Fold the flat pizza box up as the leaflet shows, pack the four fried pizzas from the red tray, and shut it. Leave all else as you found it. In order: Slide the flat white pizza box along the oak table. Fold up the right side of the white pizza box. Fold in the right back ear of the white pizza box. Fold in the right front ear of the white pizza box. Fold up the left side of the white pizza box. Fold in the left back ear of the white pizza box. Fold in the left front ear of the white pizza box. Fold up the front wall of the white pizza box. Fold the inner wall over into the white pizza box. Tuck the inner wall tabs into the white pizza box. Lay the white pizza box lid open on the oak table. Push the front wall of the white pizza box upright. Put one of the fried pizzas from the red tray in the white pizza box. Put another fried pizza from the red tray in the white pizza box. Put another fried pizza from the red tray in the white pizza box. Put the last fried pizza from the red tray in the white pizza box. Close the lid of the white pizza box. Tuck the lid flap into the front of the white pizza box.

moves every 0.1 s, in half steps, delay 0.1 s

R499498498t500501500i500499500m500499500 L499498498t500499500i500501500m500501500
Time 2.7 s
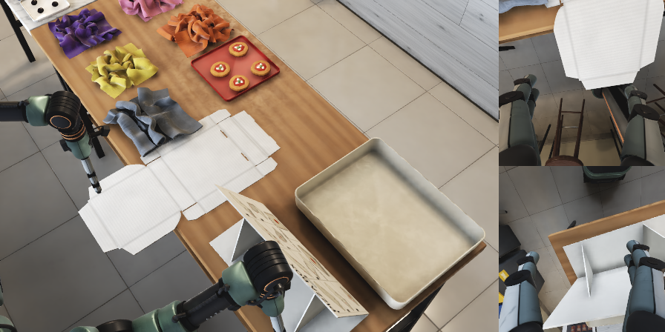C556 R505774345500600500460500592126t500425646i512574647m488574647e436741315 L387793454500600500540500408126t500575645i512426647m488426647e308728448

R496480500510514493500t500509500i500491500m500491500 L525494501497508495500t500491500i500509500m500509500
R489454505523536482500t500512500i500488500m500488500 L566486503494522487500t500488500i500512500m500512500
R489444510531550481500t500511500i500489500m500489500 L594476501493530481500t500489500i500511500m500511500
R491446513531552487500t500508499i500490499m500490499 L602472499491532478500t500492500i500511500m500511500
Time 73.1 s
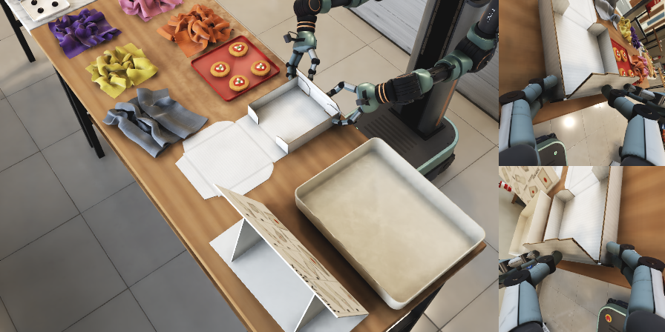C556 R537817555494559419441563550069t500461645i512543646m488552646e606798649 L559818524420558518471437572070t500539645i512456646m488448646e671798561

R491506486537488480500t500499501 L485504496509512458500
R492506488539486479500 L487504495509514458500t500497500i500505501m500507501
R491508491538484482500t500502500i500497500m500496500 L488506494507516459500
R488508494533478486500t500502500i500498501 L491508491504522462500t500497500m500505500
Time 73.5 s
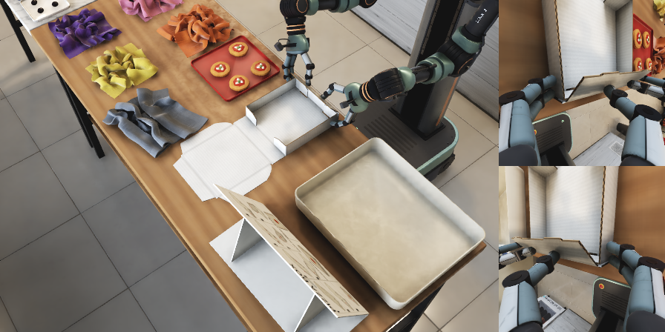C556 R535818553510578438444556561071t500458646i512543646m488548646e592795636 L557818523443577528459444572071t500542645i512456646m488452647e653795553

R487508500530474488500t500499500i500500501m500497500 L494508487501526466500t500501500i500501500
R486512503529478491500t500498500i500501500 L496512487501522470500t500503500i500499500
R488514503528484493500t500499500i500501500 L499514489498518472500
R495512504521492497500t500501500i500501500 L502512495497510479500
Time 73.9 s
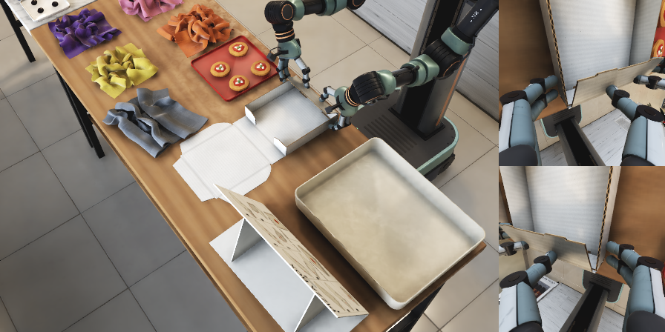C556 R532820553526588459438547563074t500453645i512543646m488545646e579788625 L556820520468587537459452578073t500546645i512457646m488456646e639788544

R500510504513498500500 L504510498497504486500t500498501
Rt500505500 Lt500497501
Rt500506501 Lt500496501
Rt500507501 Lt500495501
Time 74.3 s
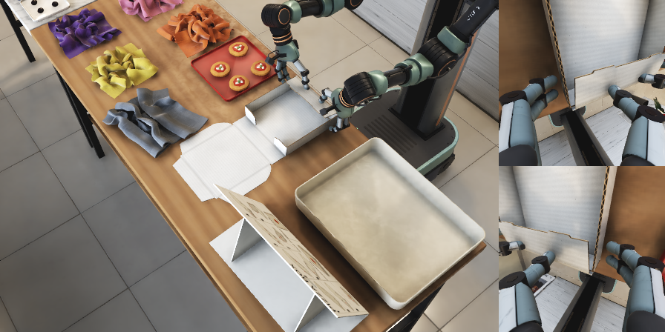C556 R532821553527590466438544565077t500451645i512544647m488545646e576785622 L556821519476590537458456579076t500549645i512456646m488456646e634784541

Rt500507501 Lt500494500
Rt500508500 Lt500493500
Rt500508500
Rt500508500 Lt500493500
Rt500509500 L502506499
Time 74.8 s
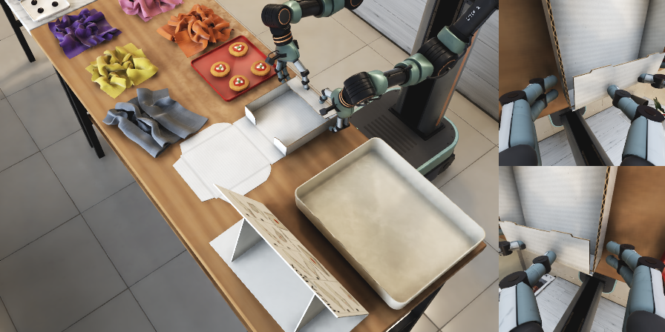C556 R532821553527590466438544565075t500452645i512544647m488545646e577785621 L556821520476590537458456579074t500547645i512456646m488456646e634784542

L495506494498498496500t500492500
R499502503t500508500i500498500m500497500 L486506489498496496500
R490482498495496507500t500508500i500494500m500494500 L488506488497496499500
R481460494484494512500t500515498i500487499m500487499 L492506493
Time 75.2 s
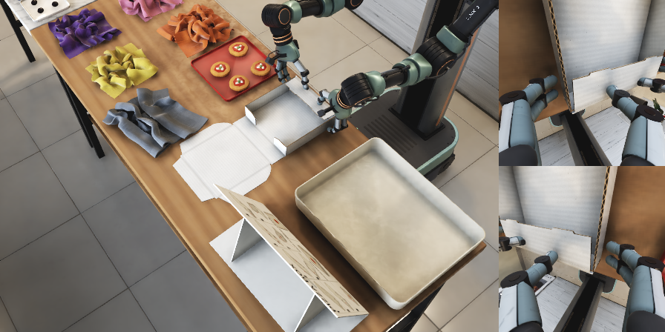C556 R532820553527590466437543565070t500456645i512543647m488543646e577785621 L554821518477590537457456579073t500546645i512456646m488456646e633783540

R477446489477494516500t500523495i500480497m500480497 L498506496t500493501
R479446488477492516500t500522495i500480497m500480497
R485458492477484518500t500492502i500505501m500505501 L502506499
R492472497479474521500t500487504i500509502m500509502
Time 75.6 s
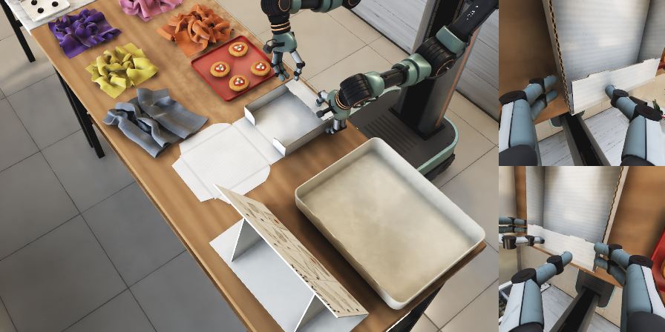C556 R526810550519586453428545553027t500479641i512523644m488524644e575785623 L553821518476590537457456579071t500544646i512456646m488456646e632782540

R504490503482464527500t500486503i500511502m500511502 Lt500495500
R512504507482456531500t500497501i500503501m500502501
R517508507481452534500
R519506506479454535500m500500501
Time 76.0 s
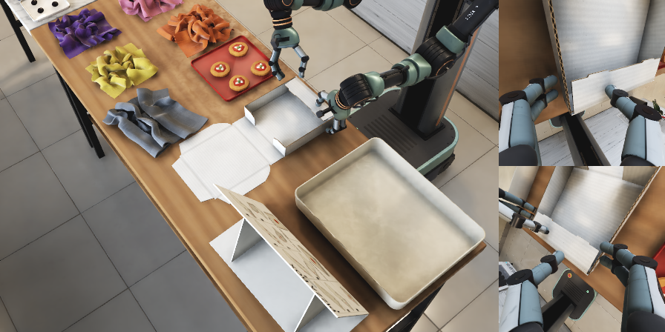C556 R527808551516582446409534524053t500465645i512535647m488535647e577787627 L553821518476590537457456579071t500544646i512456646m488456646e632782540

R521506503477454536500t500506499i500495499m500496499
R522508500477456536500t500503500i500496500m500497500 Lt500496499
R525510497475456536500t500508499i500493499m500493499
R527514496475458536500t500501500i500498500m500497500
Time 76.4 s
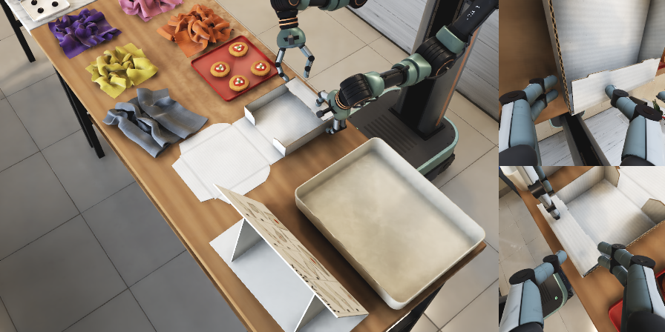C556 R532810551515576437401508487046t500469645i512531647m488532646e583791631 L553821518476590537456456579071t500544645i512456646m488456646e632782540

R527518496475460535500t500505499i500496499m500496499 Lt500496500
R524520495476464534500t500500501i500500501m500500501
R517528494480472532500t500499500
R507530492484480526500t500500501i500498500m500498500
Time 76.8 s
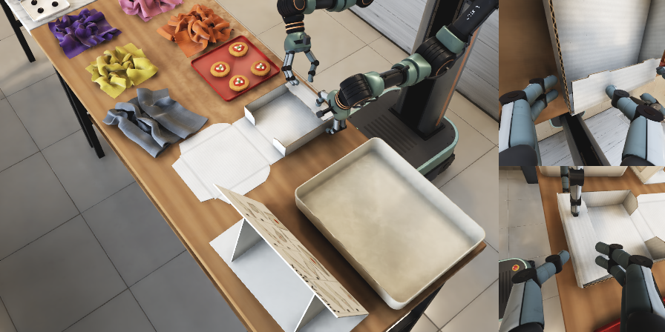C556 R537814550515568428411477461039t500472645i512528647m488529647e590795636 L553821518476590537456457579072t500545645i512456646m488456646e632782540

R502528490493484512500t500505499i500496499m500496499 Lt500496501
R501524493503486501500t500511497i500492498m500492498 L502504499
R499522494513488489500t500518494i500487497m500486497 L502496499497500504500
R501518497520490481500t500514495 L504486500497502508500t500497500i500503500m500503500
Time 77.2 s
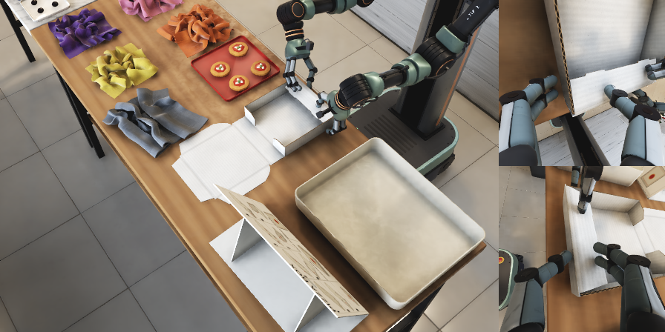C556 R537819548518567428418469451030t500478644i512523646m488527646e591795637 L553822517476590536456457579069t500542646i512456646m488456646e632782540

R504514498523492478500t500505499i500497500m500492499 L507472501496506515500t500495499i500504500m500504500
R503516501521494479500t500505499i500498500m500489498 L507460501493508523500t500490499i500509500m500509500
R503516501518494482500t500506499i500498500m500489498 L507456501493508526500t500498500i500501500m500502500
R503514501515496486500t500508498i500496499m500489498 L507458501493510526500t500491499i500508500m500508500
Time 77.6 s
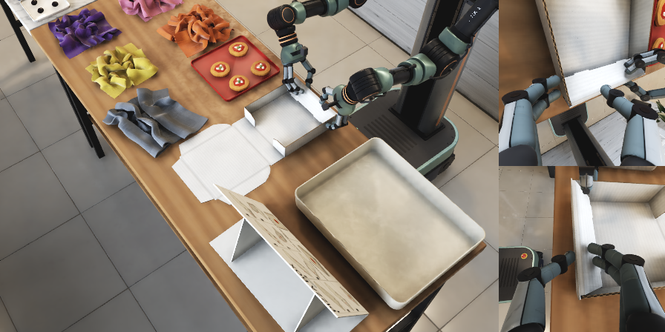C556 R538822547532572438418488444019t500483643i512516644m488522645e583791632 L554815518466588533466455582056t500535645i512462647m488461646e636785542

R504512500514496487500t500508498i500496499 L508466503490518525500t500503500i500502500m500502500
R504512500514496487500t500509497i500496499m500491498 L505476506486528527500t500501500i500503500m500503500
R503512501510498488500t500510497i500495499m500491498 L503488512482538527500
R503510501509498491500t500510497i500495499m500490499 L503500516480546527500t500499500i500503500m500503500
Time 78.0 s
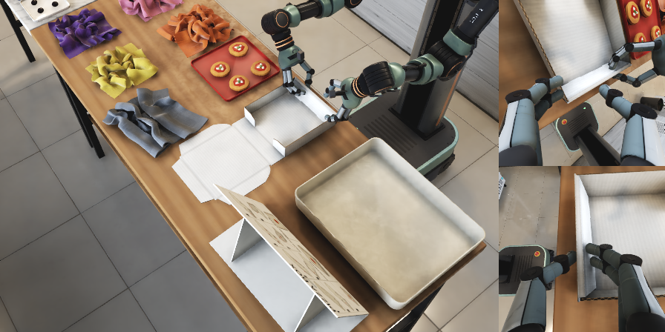C556 R538823547540574446420500440013t500486642i512513644m488519644e578788628 L555809518454583532489458590053t500535645i512465647m488465646e641788543

R504510503t500511496m500490498 L506506522478550528500t500494499i500505499m500504499
Rt500513495i500494498m500488497 L510514524478550528500t500497500i500503500m500503500
R505512502503502496500t500514495i500493498 L504522527482552527500t500495500i500504500m500504500
L501530524483554524500t500488498i500510499m500510499
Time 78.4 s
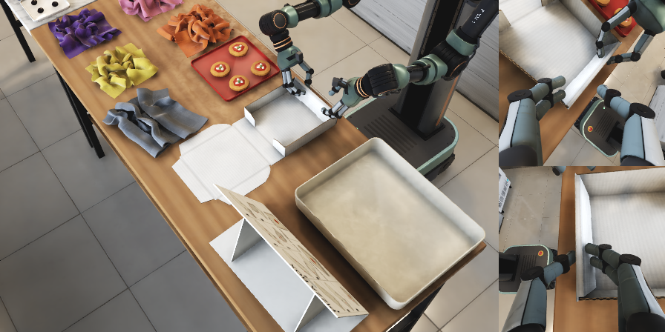C556 R538823548542574447420502439012t500486643i512512644m488519645e576787627 L556811523450578537531476592046t500531645i512468646m488468646e645791546

Rt500515493i500492497m500486496 L490528516486556522500t500498500i500502500m500501500
L483528506490556520500t500502501m500500501
Rt500516492i500490496m500485495 L484534503494546514500
R505512502 L489542510495536509500t500501501i500500501m500501501
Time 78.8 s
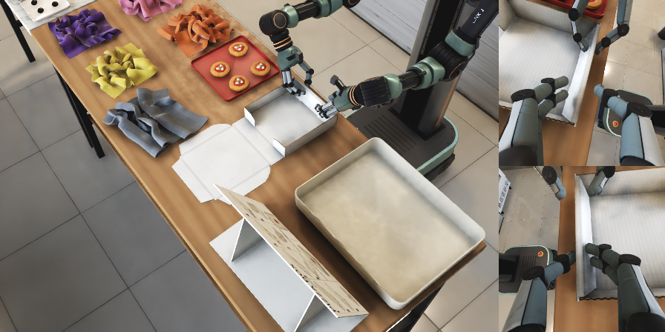C556 R538823548542574447420502440012t500486643i512512644m488519645e576787627 L554817527456575550568491573040t500528645i512472646m488471647e644790543

R512512506506500495500t500518491m500484495 L495534513498524505500i500501500m500502500
R519512511508500494500t500519491i500489495m500483495 L501522511499514503500t500497500i500504500m500504500
R528512517509502491500 L505510506500508500500t500496499i500503499m500504499
R535512521511502490500t500519490i500487494m500480493 L510502506t500489497i500508498m500509498
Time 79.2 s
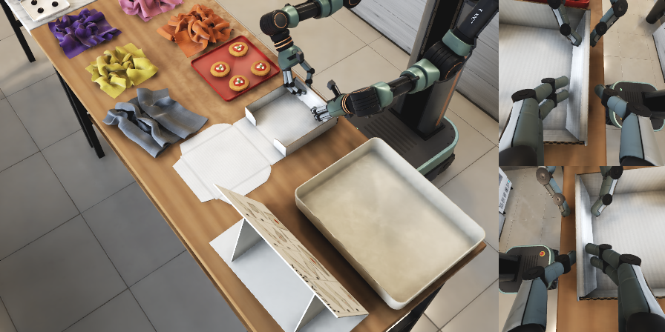C556 R540823549543574448420505440012t500487643i512512644m488520645e578788628 L553824529463574556580494560036t500527645i512474646m488474647e640788542

R533512522511500490500 L510498506499500498500t500498500i500501500m500502500
R530514521511500490500 L510498506501500497500t500492498i500506499m500506499
R521514516 L507498505t500485495i500510498m500510497
L507500505501500497500t500481493i500513497m500513496
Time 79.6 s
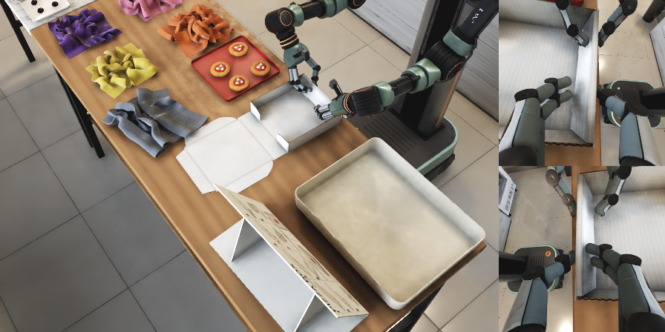C556 R544823551544575450420508441013t500487643i512513644m488520645e581790629 L556824531464574557580493559024t500522645i512481645m488482645e642789543

L506498504t500479491i500513496m500513495
R511514508 L506498504501500497500t500479490i500510496m500515494
L507498505t500478490i500510496m500520493
L509498505503500496500t500477490m500522492
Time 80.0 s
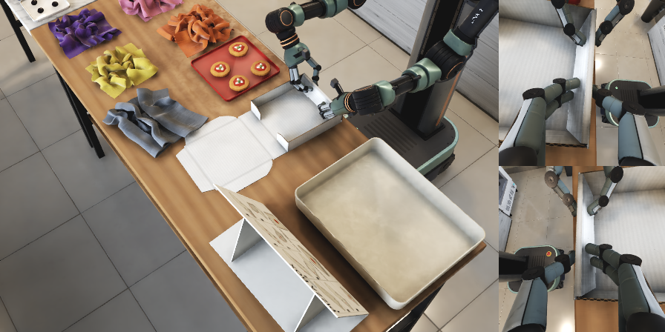C556 R545823551545574450420509441012t500487643i512512644m488519645e581790629 L557824531465574557580492559015t500517643i512490643m488481645e642789543

Rt500521489i500486494m500481494 L510500506t500478490i500510497
L510500506503500496500i500510496m500523491
L512500507502500495500i500511496
L512500507
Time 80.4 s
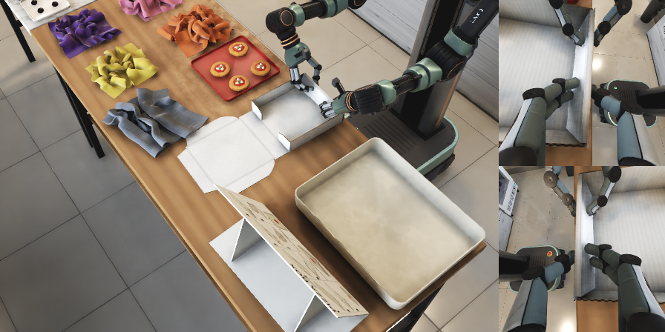C556 R545823552545574451420509441012t500486643i512512643m488518645e581790629 L558824532466575557580491560014t500516644i512489643m488481645e643789544

L511502508504502494500
L510502506
Ri500488495m500483495
hold
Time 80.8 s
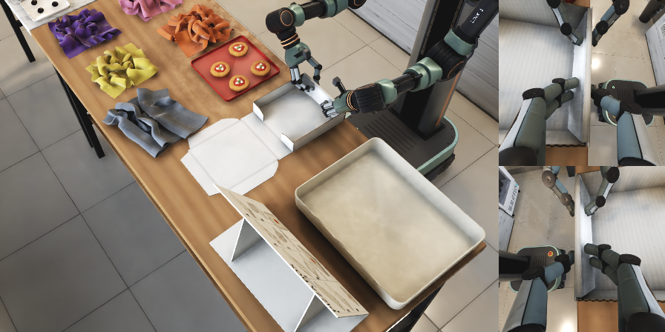C556 R546823552546574451420510440011t500486643i512511643m488518645e581790629 L559824533467575558580489560013t500515644i512488643m488481645e643790545

hold
Rt500525486i500486494m500481494 Lt500477488i500515493m500526489
Rt500526485i500485494m500480494 Li500516493m500527489
Rm500480493 Lt500477487
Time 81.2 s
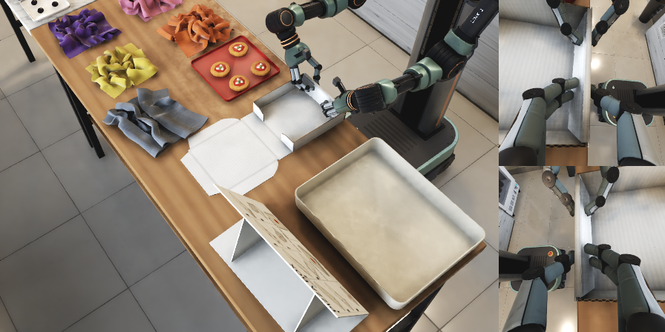C556 R546823552546574451421510440010t500486643i512510643m488517645e581790629 L559824533467575558580489560012t500514644i512489643m488482645e643790545

Rm500483494
Lt500476487i500517493m500523490
Rt500525485i500484493
hold
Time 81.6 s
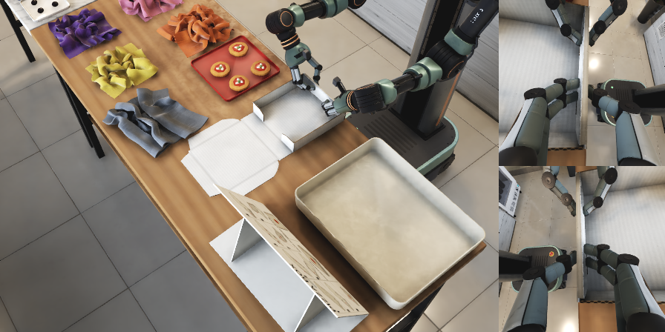C556 R546823552547574451420511440004t500489642i512509643m488511644e581790629 L560825534468575558580488559004t500511643i512491642m488490644e643790545

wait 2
Rt500522488i500486495m500490497 Lt500480489i500515493m500517492
Rt500520489i500488495m500491497 Lt500482491i500514494m500516493
Rt500519490i500489496m500492498 Lt500483492i500513495m500515494
Rt500519491m500493498 Lt500484492i500512495m500514494
Rt500518491i500490496m500494498 Lt500489495i500506498m500510496
Lt500494498i500503500m500506498
Ri500491497 Lt500497499i500502500m500503499
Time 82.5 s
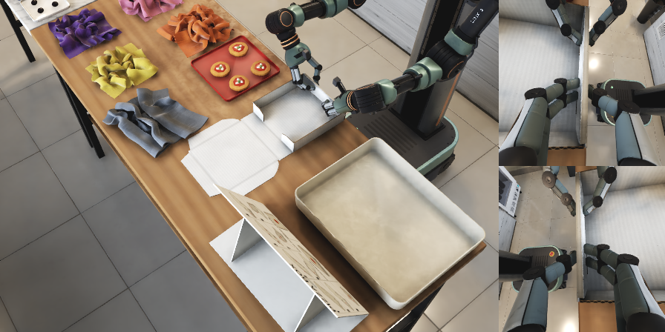C556 R546823552547574452420511441004t500489642i512509643m488511644e581790629 L560824533468575558580488559004t500511643i512491643m488489645e643790545

Rm500495499 Lt500499500i500501500m500501500
Rt500518491 Lt500501499i500499499m500499499
Lt500501499m500499499
hold
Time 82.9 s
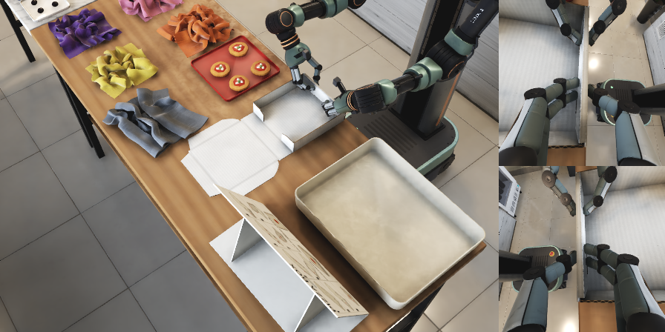C556 R546823552547574452420511441004t500489642i512509643m488511645e581790629 L560824533468575558580488559007t500513644i512489644m488487645e643790544

hold
L500488500t500503500i500498500m500498500
L499470498
L499458498501500502500t500506501i500493501m500494501
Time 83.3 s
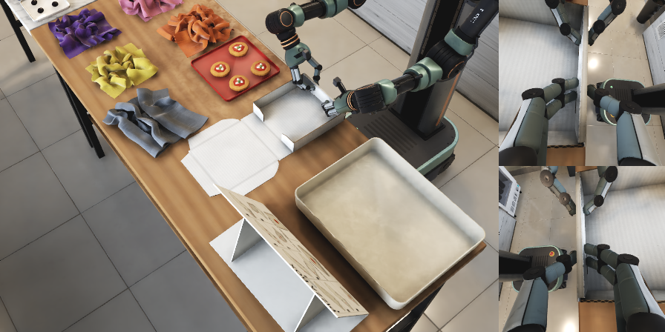C556 R546823552547574452420512441004t500489642i512509643m488511645e581790629 L560824533469575559580487559010t500514643i512488643m488486645e643790544

L496456497500500504500t500507501i500493502m500493501
L492464497497500517500t500508502i500491503m500492502
L484472499496502538500
L477480498495504554500t500505501i500494501m500495501
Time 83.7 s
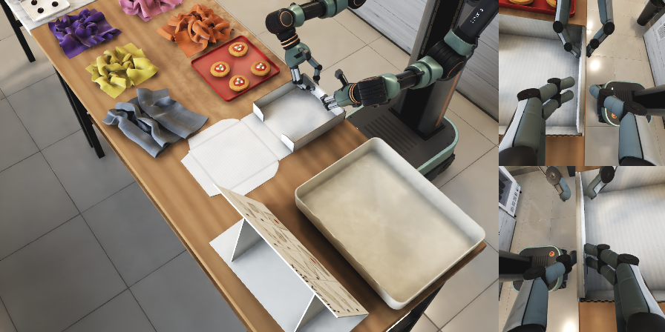C556 R546823552547574452420512441004t500489642i512509643m488511645e581790629 L558814533461572558581496559027t500523645i512479646m488478646e645790544

L473484495494504561500
L469488495494504561500t500504500i500496500m500496500
L463490493493504559500
L468500493494504547500
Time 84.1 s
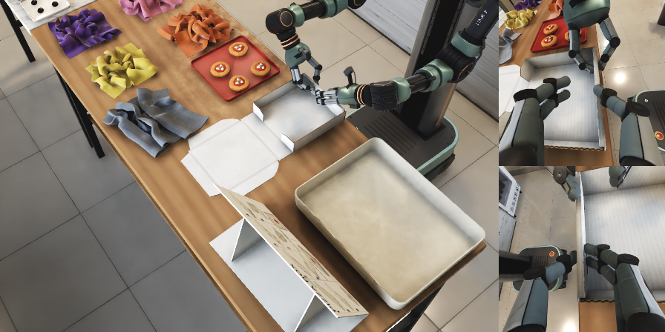C556 R546823552547574452420511441004t500489642i512509643m488512645e581790629 L553811532438555557578530556035t500526645i512475646m488474647e652793545

L482516495497502526500i500499500
L495524498500500509500
L498522501500500504500
L501520502
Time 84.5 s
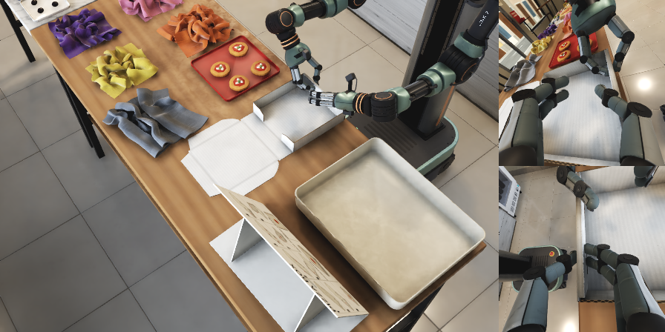C556 R546823552547574452420511441004t500489642i512509643m488511645e581790629 L548813531428541557570548553038t500528645i512473646m488473647e654794545

L500520500
L500526500t500502501
Rt500516492i500489496 L500534500
L499536498t500505501
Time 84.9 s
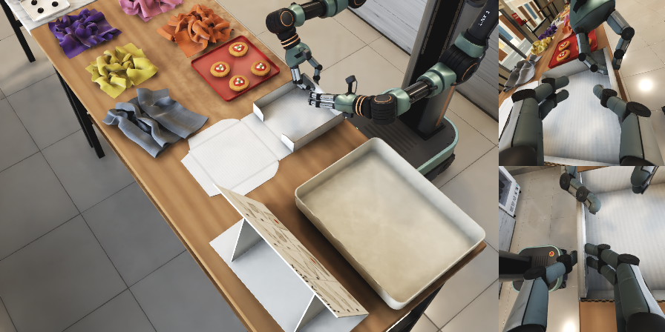C556 R546823552546574452420511441004t500490642i512510644m488512645e581789629 L548814531428540557569548554035t500525645i512473646m488473647e653794544

Ri500488495m500492497 Lt500507502
Lt500508502
Lt500509502
L499532498497500504500t500510502
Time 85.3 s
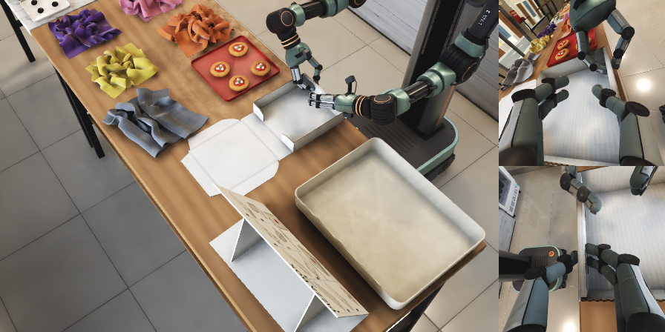C556 R546823552546574451420511441005t500490642i512511644m488513646e581789629 L548815531429541557570547554034t500524645i512473646m488473647e653793544

Lt500511502
Lt500511502
Rt500522487i500482491m500486494 L500524500t500512502
Rt500523486i500481490m500485493 L500510500
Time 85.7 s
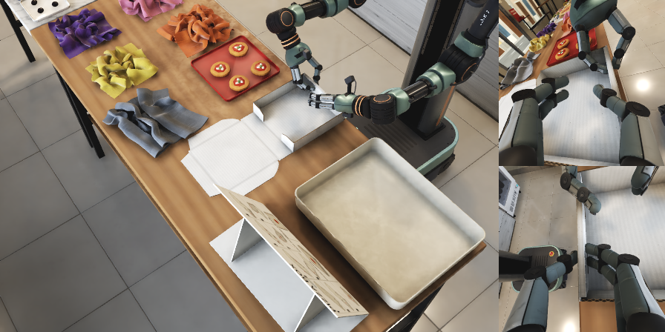C556 R546823552546574452420511441004t500490642i512511644m488512645e581789629 L548815531429541557570546554036t500526645i512473646m488473647e653793544

Rt500525485i500480490m500484493 L500496500t500513501i500498500m500499500
L501482502
R504508505 L504470503t500511500i500496501m500497500
R515506513 L504464503t500501499i500497500m500497500
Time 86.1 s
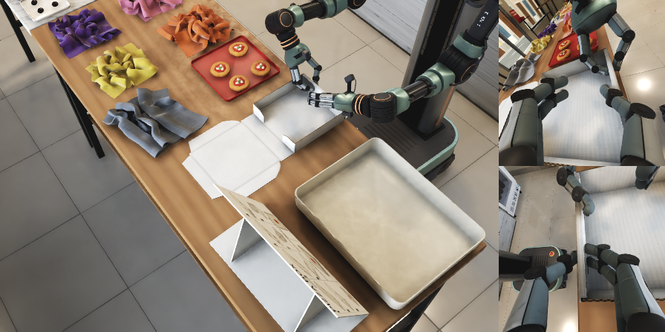C556 R546823552547574452420511441004t500490642i512510643m488512645e581790629 L547812531429541557570547554049t500537646i512472646m488472647e653794544

R528508522 L502474504501500497500t500498499i500495500m500495500
R540508532 L501490502502500486500t500495499
R543508535t500523486m500482492 L501500502503500479500t500499500i500495500m500495500
R539508530 L499504503505500478500m500496500
